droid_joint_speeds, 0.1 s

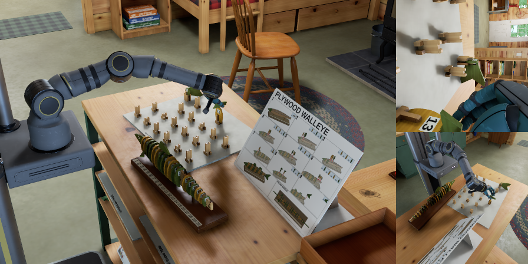R joints -6 72 -44 49 98 76 -156, 688 2 96, 63 10 -77, -15 99 0, 24, tips 13 21 104, 18 58 105, 4 57 105. Torso joints 582. Base. Camera -128 -1521 1059, 36 76 -53, 90 -43 0

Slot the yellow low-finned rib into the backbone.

[0.00, 0.01, 0.01, -0.01, 0.00, -0.01, 0.00, 0.74, -0.001, 0.032, 0.000, 0.000, -0.031, 0.000, 0.000, -0.030, 0.000, 0.000, 0.000, 0.000, 0.00]
